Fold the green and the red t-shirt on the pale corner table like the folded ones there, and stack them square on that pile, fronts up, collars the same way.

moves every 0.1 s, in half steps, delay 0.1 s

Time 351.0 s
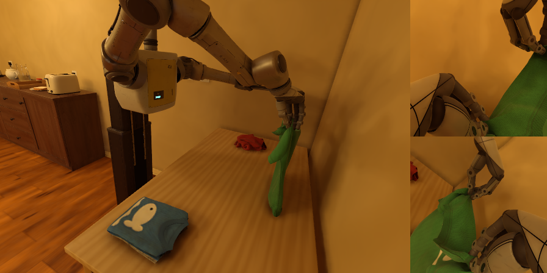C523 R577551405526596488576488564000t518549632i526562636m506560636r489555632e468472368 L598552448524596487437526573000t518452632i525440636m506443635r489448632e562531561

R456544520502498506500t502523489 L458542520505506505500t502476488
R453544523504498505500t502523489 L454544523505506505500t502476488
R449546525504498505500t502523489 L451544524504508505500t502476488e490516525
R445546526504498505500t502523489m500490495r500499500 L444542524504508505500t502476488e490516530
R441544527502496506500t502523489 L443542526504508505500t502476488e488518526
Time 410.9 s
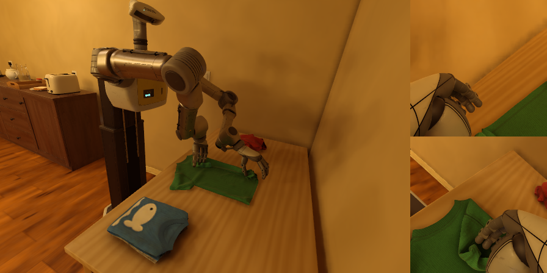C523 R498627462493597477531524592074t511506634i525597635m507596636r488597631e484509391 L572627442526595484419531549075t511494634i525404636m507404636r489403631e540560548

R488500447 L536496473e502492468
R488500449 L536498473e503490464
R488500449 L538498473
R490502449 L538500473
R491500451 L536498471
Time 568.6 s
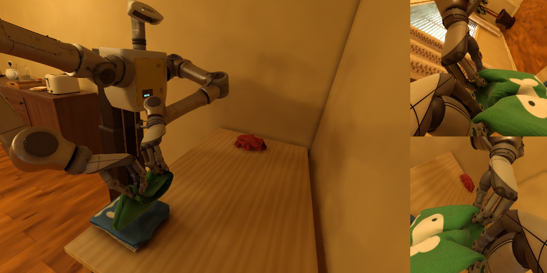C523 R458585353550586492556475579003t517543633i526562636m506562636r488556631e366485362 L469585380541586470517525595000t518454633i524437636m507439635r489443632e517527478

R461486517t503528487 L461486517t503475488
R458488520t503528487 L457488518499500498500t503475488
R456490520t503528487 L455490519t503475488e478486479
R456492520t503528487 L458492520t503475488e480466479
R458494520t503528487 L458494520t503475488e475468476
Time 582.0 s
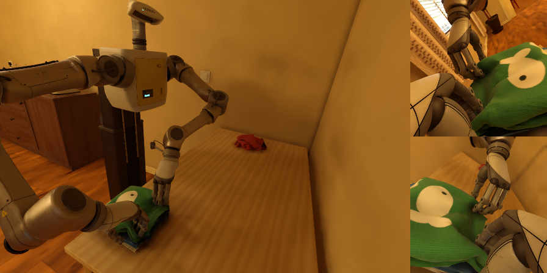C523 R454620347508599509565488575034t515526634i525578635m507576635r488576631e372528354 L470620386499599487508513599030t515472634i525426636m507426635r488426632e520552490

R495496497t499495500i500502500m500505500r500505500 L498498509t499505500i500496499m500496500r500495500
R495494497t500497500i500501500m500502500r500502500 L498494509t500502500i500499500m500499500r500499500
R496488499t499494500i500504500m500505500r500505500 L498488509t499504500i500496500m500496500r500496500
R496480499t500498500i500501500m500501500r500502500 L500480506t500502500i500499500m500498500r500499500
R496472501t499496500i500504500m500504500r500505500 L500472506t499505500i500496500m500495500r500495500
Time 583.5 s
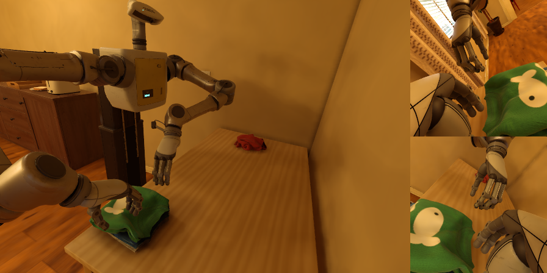C523 R450598344508599509565488575053t513516634i525586636m507586635r488586631e367508356 L470597391499599487508513599053t513484634i525414636m507414636r488414632e529535492

R487448497 L500450515
R492470500 L498470509
hold
hold
hold
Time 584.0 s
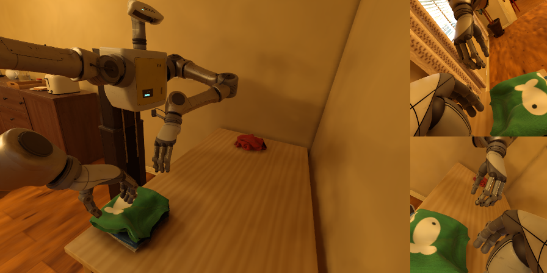C523 R448589343508599509565488575053t513516634i525586636m507586635r488586631e366503357 L470589393499599487508513599053t513484634i525414636m507414636r488414632e530529492

R473500530498492501500t500498500i500502500m500502500r501502500 L507500511502500499500
R446500559496486501500t500499500i500501500m500501500r501501500 L517498518502502499500
R432500571494484502500t499496500i500504500m500504500r500504500 L525496524502504499500
R438502569496484501500t500499500i500501500m500501500r500501500 L528496527502504499500
R443508563497482503500t499496500i500504500m500504500r500504500 L534498526504504499500
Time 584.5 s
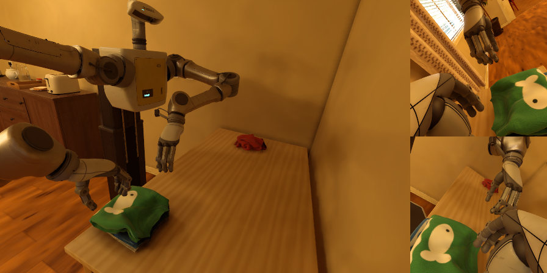C523 R438590354506600507558491581058t513514634i525588636m507588635r489589631e364489361 L474589396499599489510511599053t513484634i525414636m507414636r488414632e533527496

R446512559497482503500t500499500i500501500m500501500r500501500 L536498525504504501500
R449514556497482503500t499495500i500504500m500504500r500504500 L539498529504504501500
R453514556497484503500t500499500i500501500m500501500r500501500 L540496533506504498500
R457516555497484503500t499496500i500504500m500504500r500504500 L540496533506504498500e517464524
R460518550497482503500t500498500i500502500m500502500r500502500 L540496533504504499500
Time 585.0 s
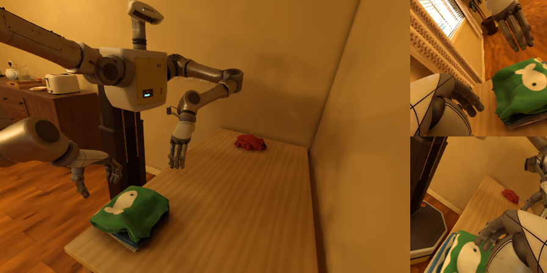C523 R425594368503600504545495589065t512510634i525592636m507592635r489592631e364480365 L484589403499600493513507599053t513484634i525414636m507414636r488414632e539521504

R465520545497482503500t499495500i500505500m500505500r500505500 L540498533504504501500
R469520544497484503500t500498500i500502500m500502500r500502500 L540496533504504499500
R474522540497484503500t499496500i500504500m500504500r500505500 L540498531506504498500
R479524537496484501500r500502500 L537498529506504498500
R483532536496488501500t499495500i500505500m499505500r500505500 L535498528504504499500
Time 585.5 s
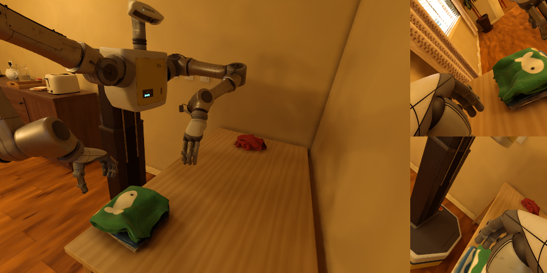C523 R417600379500600501531499595075t511505634i525597636m507597635r489598631e364481365 L494589411500600497517503599053t513484634i525414636m507414636r488414632e543515512

R485540535498492501500t500498500i500502500m499502500r500502500 L530496525504504499500
R487550535501494502500t499495500i500505500m500505500r500505500 L527498524
R490558530500496500500t500497500i500503500m500503500r500503500 L522498519502502501500
R494560522500496500500t499494500i500506500m500506500r500506500 L512498513
R495556518500496500500t499493500i500507500m500508500r500507500
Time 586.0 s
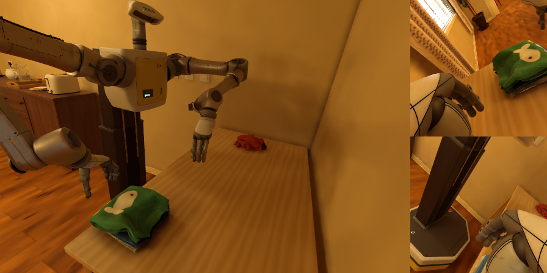C523 R414613387500600500525500597087t510499634i525603636m506602635r489603631e362495360 L502589416500600499519501598053t513484634i525414636m507414636r488414632e545511517

R497550511500496500500t499491499i500508499m500510500r500509500 L499498502
R497544505i500506499r500507500
R501540502
R501538502
R499536502
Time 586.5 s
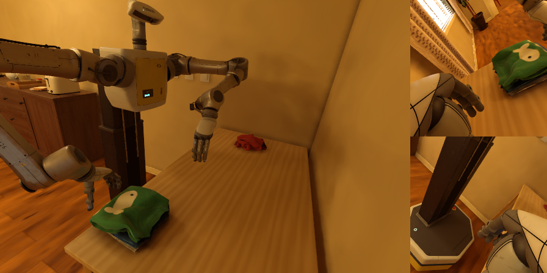C523 R414626388500600500523500597103t509490633i525613635m506613635r489613632e360510358 L502589416500600500519501598053t513484634i525414636m507414636r488414632e545511517

R499532502
R499520502
hold
hold
hold
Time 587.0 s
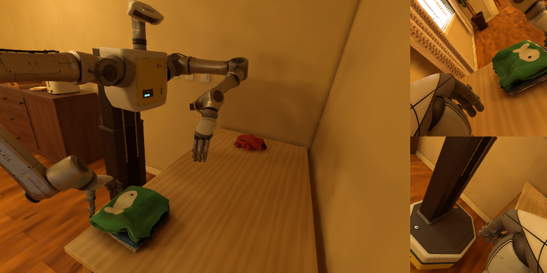C523 R414631388500600500523500597103t509490633i525613635m506613635r489613632e360514358 L502589416500600500519501598053t513484634i525414636m507414636r488414632e545511517

R504496499
R510496497
R512496497
R512498497
R511498495
R511496495
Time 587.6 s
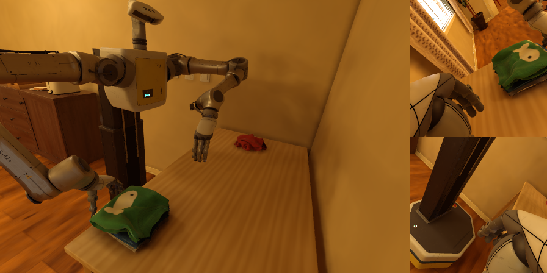C523 R417631387500600500523500597103t509490633i525613635m506613635r489613632e361516358 L502589416500600500519501598053t513484634i525414636m507414636r488414632e545511517

R512496497
R513498496
R513498496
R513498496
R513498496
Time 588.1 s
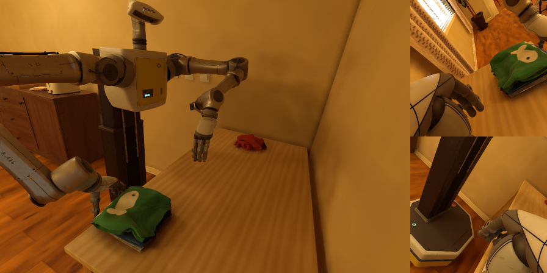C523 R420631385500600500523500597103t509490633i525613635m506613635r489613632e362517357 L502589416500600500519501598053t513484634i525414636m507414636r488414632e545511517

R513498496
R515498496
R515498496
R513498496
R513498496
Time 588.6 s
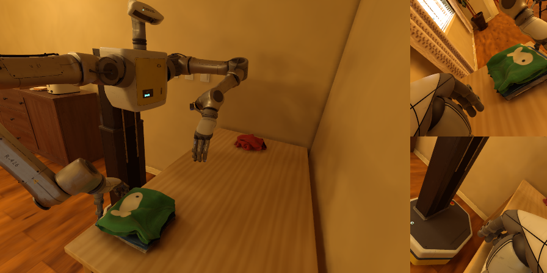C523 R424631384500600500523500597103t509490633i525613635m506613635r489614632e363519356 L502589416500600500519501598053t513484634i525414636m507414636r488414632e545511517

R515498496
R515498496
R513498496r500499499
R515498496
R515498496
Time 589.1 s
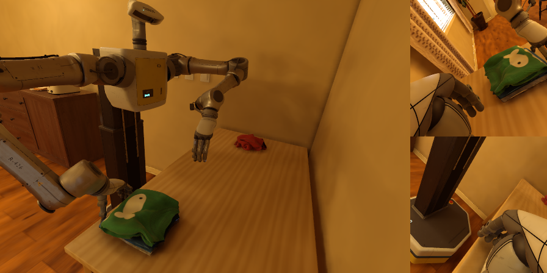C523 R427631382500600500523500597103t509490633i525613635m506613635r489613631e365522356 L502589416500600500519501598053t513484634i525414636m507414636r488414632e545511517

R515498496r499500500
R515498496
R515498496
R515498496
R515500496
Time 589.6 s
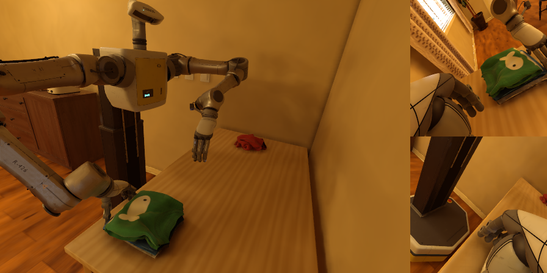C523 R432631380500600500523500597103t509490633i525613635m506613635r489613631e367524355 L502589416500600500519501598053t513484634i525414636m507414636r488414632e545511517

Rr499500501
R504498501
hold
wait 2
R502498501500502500500
R506498498500504500500r500500501
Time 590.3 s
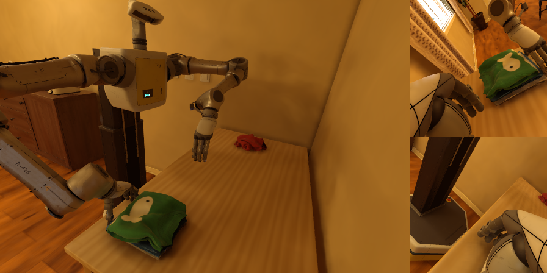C523 R433631380500600500523500597103t509490633i525613635m506613635r488613631e368525355 L502589416500600500519501598053t513484634i525414636m507414636r488414632e545511517

R508498498500506500500r501500500
R506500498500506500500r500499500
R504500501
R502498501498504501500
R502498499498506501500
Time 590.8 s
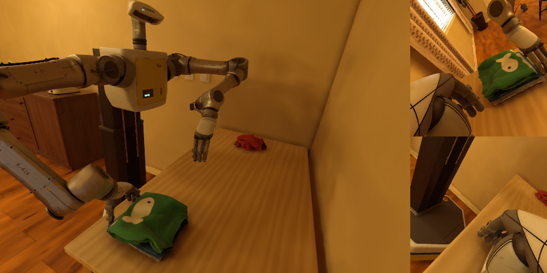C523 R435631379500600500526500596103t509490633i525613635m506613635r489614631e368525355 L502589416500600500519501598053t513484634i525414636m507414636r488414632e545511517

R500498500500506500500
R501498502500506500500
R499498502500506500500
R497498503r499498500
R493496504
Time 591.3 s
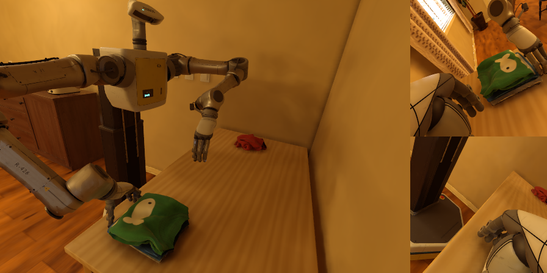C523 R435631379500600500531500595103t509490633i525613635m506613635r489614631e367525355 L502589416500600500519501598053t513484634i525414636m507414636r488414632e545511517

R486496508
R480494512
R477494513r500501500
R477492513
R484496511
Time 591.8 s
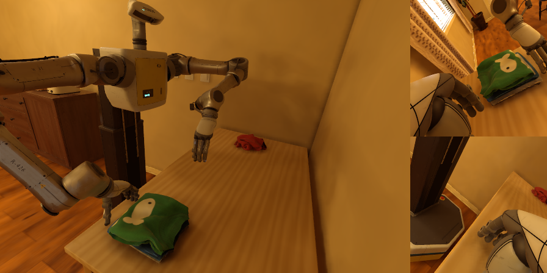C523 R431630381500600500531500595103t509490633i525613635m506613635r488613631e365521356 L502589416500600500519501598053t513484634i525414636m507414636r488414632e545511517

R493496504
hold
hold
hold
Lt501492501i500489500m500496501r500499500
Lt505468499i502468494m500480503r500488500
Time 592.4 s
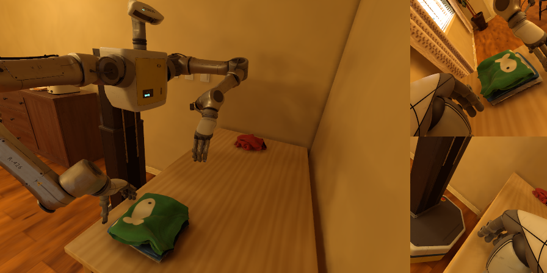C523 R430630381500600500531500595103t509490633i525613635m506613635r488613631e364521356 L502589416500600500519501598053t513484634i525414636m507414636r488414632e545511517

Lt511441489i503449484m499450495r498464497
Lt516423468i503445472m498433480r495446485
Lt513441468i502463476r493447476
Lt507469478i501483485r495466478
Lt502492493i500494493m499489490r497484487
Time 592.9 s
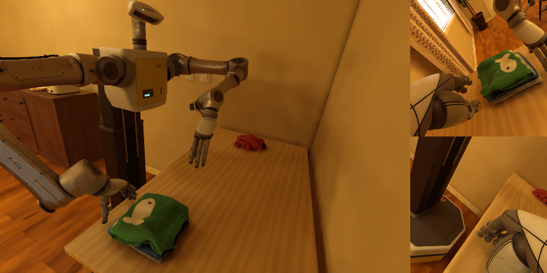C523 R430630381500600500531500595103t509490633i525613635m506613635r488613631e364521356 L502589416500600500519501598040t529402608i529349609m505343619r483354615e545511517

Lt501495495m500492492r499494494
R499494502 L496500499
R490470501498506501500 L478508479490504501500
R481444497500510500500 L459516457478506504500
R476430494500512500500 L449524450473508507500
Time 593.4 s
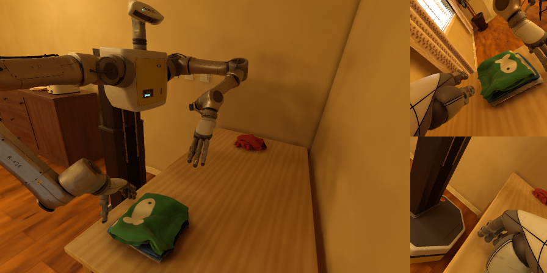C523 R429626381500600500534500594103t509490633i525613635m506613635r488613631e363514357 L499590413499600495521505598039t530395601i529345605m505334610r481344605e544518515

R475434490500512500500 L448526448473508507500
R478442487500514500500 L451528449473510507500
R481452483500514500500t501504501i499496501m500498500r501498500 L453530449471510508500
R483460478499516498500m500499500r501496500 L457534450471508508500
R485466475499520498500t500509502i499494501m500498500r500493500 L460536453471508506500
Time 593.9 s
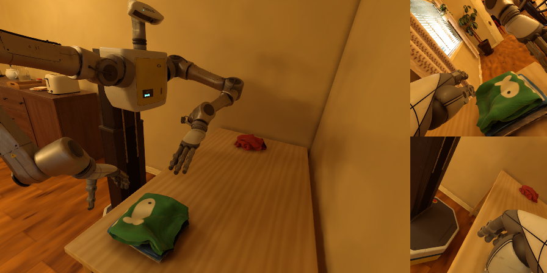C523 R423611377500600500544500590103t509492634i525611635m506612635r489612631e362493361 L486597398491596473527528592039t531395601i529345604m505334610r481343605e538545512

R484470471500522500500t500501500i500499500r500499500 L463538454471508506500
R481472468500522500500t501503500i500497500m500496500r500497500 L465540456473508507500
R480476464500524500500t501504499i501497499m500493500r500495500 L469540455483504505500
R481476462498524501500t501504500i500495500m500490500r500493500 L471540454
R482478457498522501500t501505500i500493500m500489500r500492500 L471542454
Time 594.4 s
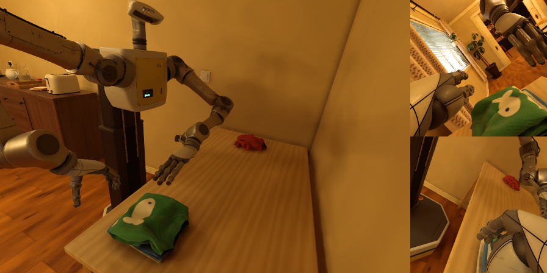C523 R419605369500600500562500579090t510499634i525604636m506606635r489605631e364481365 L477607385484588456530547583039t531395601i529345604m505334610r481343605e525566508

R481480453498522499500t501504500m500489500r500494500 L474546457
R480484451499522498500t501507500i500492500m500489500r500492500 L475550461
R480486450500522500500t501509500i500492500m500495500r500494500 L477552463
R479490446500522500500t502510500i500490500m500495500r500492500 L478554465
R481492447498522501500t502509500i500496500m500495500 L480550466
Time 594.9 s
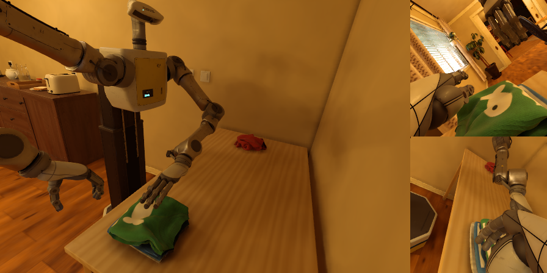C523 R414600356500600500576500565068t512508634i525593636m506592635r489594631e364477367 L471620374484588456530547583039t531395601i529345604m505334610r481343605e512573498

R489496466498514501500t500503500i500496500r500495500 L488532480
Rt501503500i500496500m500496500r500496500 L496510495
Rt500505500i500495500
Rt500499500i501500500r500499500
Rt500502500i500498500m500499500r500499500 L499498502
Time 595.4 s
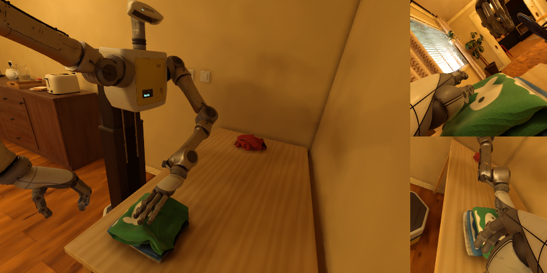C523 R412600349500600500581500558053t513517634i525585636m506586635r489587631e364477367 L469626370484588456530547583039t531395601i529345604m505334610r481343605e508575496

Rt500499500i500500499
Ri500499500 L500496500502500499500
L504490499508500498500
L505488496511502495500
L507490496513500494500
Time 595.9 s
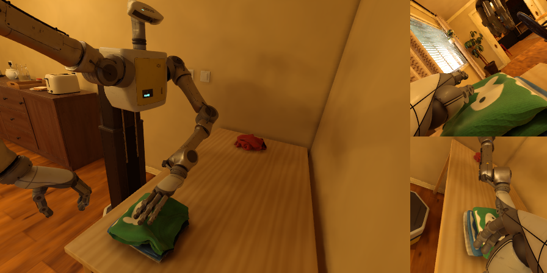C523 R412600349500600500581500559053t513516634i525585636m506585635r489586631e364477367 L469625370485590459531544584039t531395601i529345604m505334610r481343605e510570493

L505492496515500494500
L501492498515500496500
L500496500512500497500e504450468
hold
L501502502
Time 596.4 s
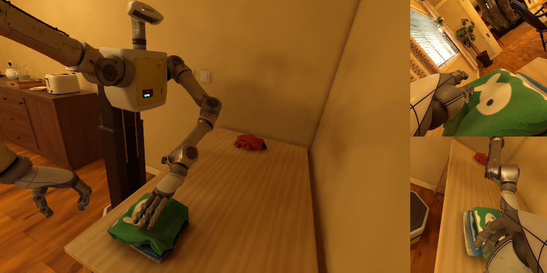C523 R412600349500600500581500559053t513516634i525585636m506585635r489586631e364477367 L471625369489594469533533589039t531395601i529345604m505334610r481343605e512559486

L499506502
L499512502
L499516504
L499518504
L499520502
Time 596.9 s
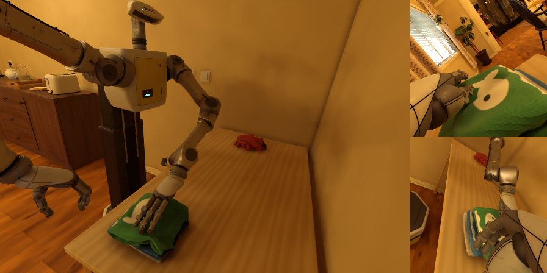C523 R412600349500600500581500559053t513516634i525585636m506585635r489586631e364477367 L471628369489595469532533589039t531395601i529345604m505334610r481343605e510561486

L499516502
L499508502
hold
hold
hold
hold
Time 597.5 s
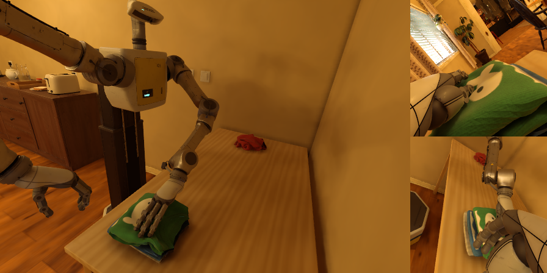C523 R412600349500600500581500559053t513516634i525585636m506585635r489586631e364477367 L471631369489594469533533589039t531395601i529345604m505334610r481343605e509562486

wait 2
L497482505
L495464505
L493458504
L491464505
L488474508
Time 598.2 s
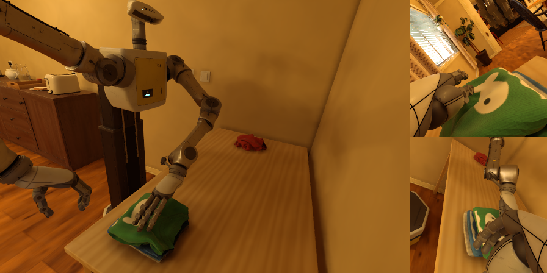C523 R412600349500600500581500559053t513516634i525585636m506585635r489586631e364477367 L470624369489594469532533589039t531395601i529345604m505334610r481343605e512559486

L484482509
L476490511
L469496515
L460502519
L456502520
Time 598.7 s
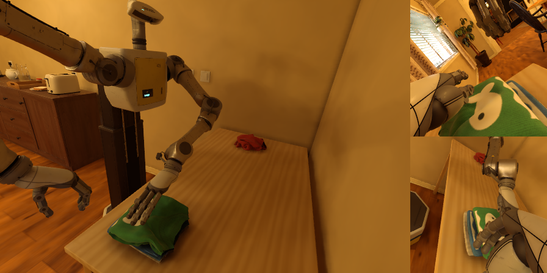C523 R412600349500600500581500559053t513516634i525585636m506585635r489586631e364477367 L463622372489595469532533589039t531395601i529345604m505334610r481343605e512562488

L459504517
L468504513
L482508509
R499498502 L489508507
L495512505
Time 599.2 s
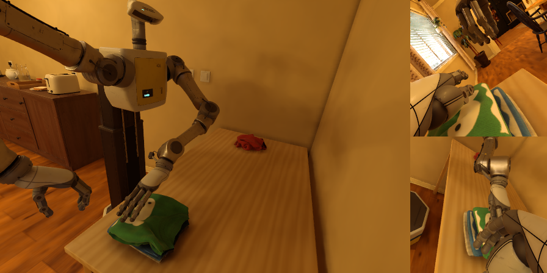C523 R412600349500600500581500559053t513516634i525585636m506585635r489586631e364477367 L457624375489594469532533589039t531395601i529345604m505334610r481343605e509568490

L497514503
L497518503
L497520503
L497520505
L499520504
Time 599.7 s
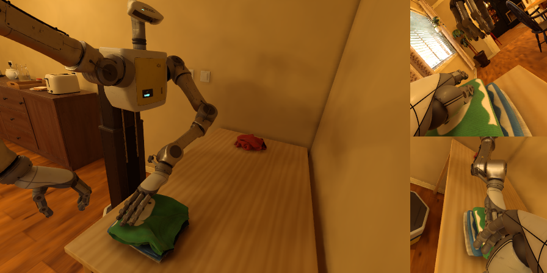C523 R412600349500600500581500559053t513516634i525585636m506585635r489586631e364477367 L456629375489595469532533589039t531395601i529345604m505334610r481343605e506571491

L499512502
L499504502
hold
hold
hold
L501480502e510482491
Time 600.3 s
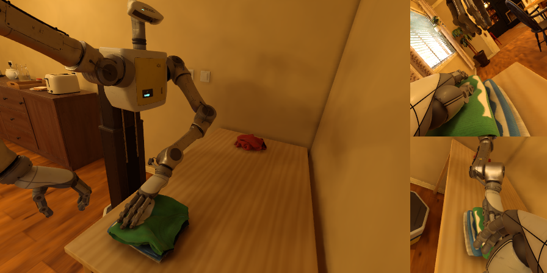C523 R412600349500600500581500559053t513516634i525585636m506585635r489586631e364477367 L456631375489594469533533589039t531395601i529345604m505334610r481343605e505572491

L502464501
L505458503
L509464502
L511470503
L511474503
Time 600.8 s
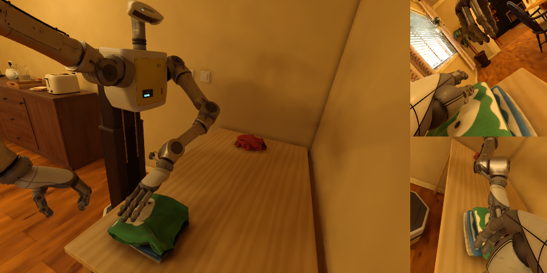C523 R412600349500600500581500559053t513516634i525585636m506585635r489586631e364477367 L458623375489595469532533589039t531395601i529345604m505334610r481343605e510566490

L513480501
L516488500
L519494503494500502500
L524500504488500503500
L529504507487500504500
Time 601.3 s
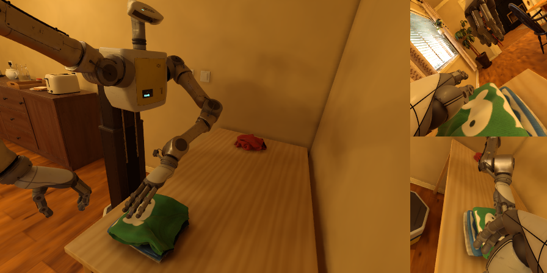C523 R412600349500600500581500559053t513516634i525585636m506585635r489586631e364477367 L462620375488593466532536587039t531395601i529345604m505334610r481343605e513566492

L533508506485500504500
L538512504485500506500
L536516504487500506500
L524510504
hold
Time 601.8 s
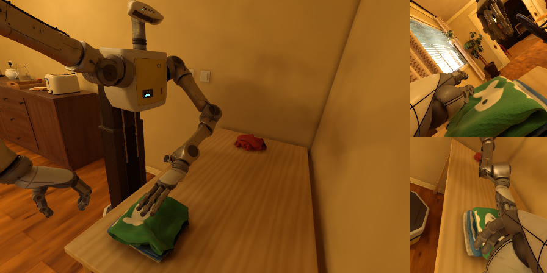C523 R412600349500600500581500559053t513516634i525585636m506585635r489586631e364477367 L471623375484588456531547583039t531395601i529345604m505334610r481343605e513573499

L501498502
hold
L501496504
L506478513504498499500
L513460523510496497500
L517442533513496494500
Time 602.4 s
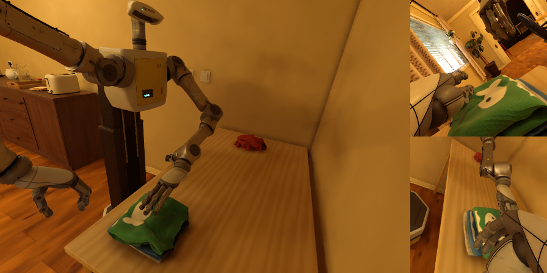C523 R412600349500600500581500559053t513516634i525585636m506585635r489586631e364477367 L472620377485590459530544585039t531395601i529345604m505334610r481343605e517570500

L521434538515496494500
L521430540517496495500e561398496
L521432538519494495500
L518438535517494495500
L514448529513496496500
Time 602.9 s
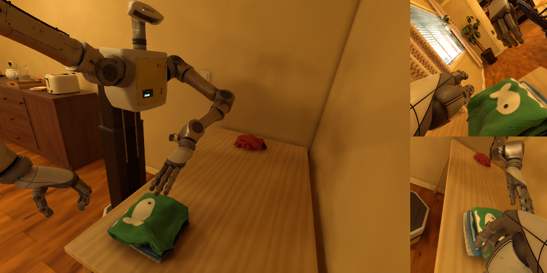C523 R412600349500600500581500559053t513516634i525585636m506585635r489586631e364477367 L478604386492595471527530592039t531395601i529345604m505334610r481343605e531548501

L509470518
L505486509504500499500
hold
hold
Lt500501501
